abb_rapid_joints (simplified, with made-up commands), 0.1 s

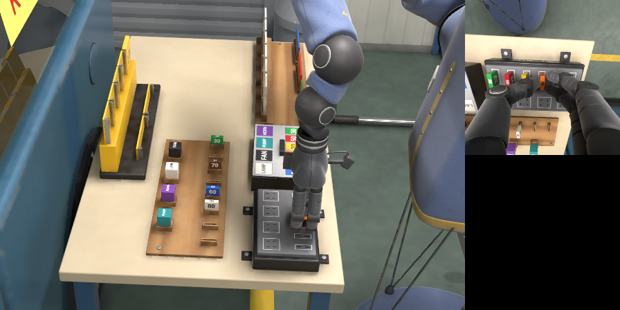R joints 124 -13 -98 113 -63 23 123, 406 314 68, 1 0 -100, -11 99 0, 10, tips 0 -15 175, 15 17 178, -15 17 178. Torso joints 504. Camera 387 1488 1067, 11 -80 -59, -99 -16 3
MoveAbsJ [123.6,-12.8,-97.5,113.1,-62.7,23.5,122.9], v10, fine, tool0;
g_MoveTo 9.6;
Set_thumb [0.0,-14.9,174.9];
Set_index [15.2,16.8,178.1];
Set_middle [-15.2,17.4,178.4];
Set_torso [504.3];

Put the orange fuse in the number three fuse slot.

MoveAbsJ [123.8,-12.6,-97.3,113.2,-62.8,23.6,122.9], v10, fine, tool0;
g_MoveTo 15.2;
Set_thumb [0.0,-20.9,175.9];
Set_index [15.2,16.4,178.1];
Set_middle [-15.2,17.6,178.3];
